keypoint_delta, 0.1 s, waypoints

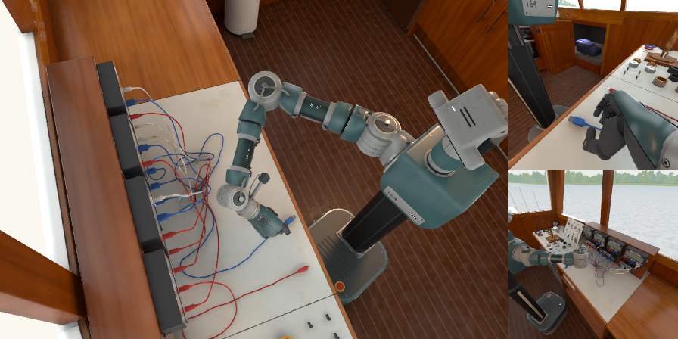R 179 1122 398, 43 85 31, 63 -4 -78, 11, tips 18 28 106, 17 66 108, 6 43 74, -10 40 66, -22 39 59. Base. Camera 1985, 7 89 46, 100 -8 0

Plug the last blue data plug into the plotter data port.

R527510508494501502500501496t500499500i500500500m500501500r500500500l501500498 B500500500
